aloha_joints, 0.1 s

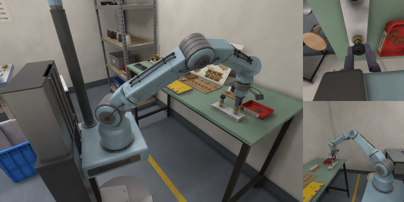R joints 28 49 35 75 -50 76 -119, 664 -105 935, 0 0 -100, 95 30 0, 24. Torso joints 483. Base. Camera 24 -607 1386, 29 81 -52, 93 -35 -3
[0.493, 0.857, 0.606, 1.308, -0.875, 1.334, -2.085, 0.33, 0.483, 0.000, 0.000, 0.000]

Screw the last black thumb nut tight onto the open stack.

[0.440, 0.830, 0.518, 1.322, -0.793, 1.294, -1.648, 0.25, 0.483, 0.000, 0.000, 0.000]
